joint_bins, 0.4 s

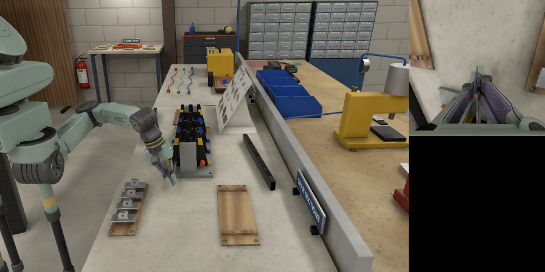R joints -98 94 73 134 89 86 43, 591 182 42, 33 5 -94, -93 -16 -34, 0. Torso joints 611. Base. Camera 874 -735 643, -16 90 -41, 98 17 -1

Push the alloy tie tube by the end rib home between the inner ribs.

106 121 129 111 127 128 167 0 128 128 128 128
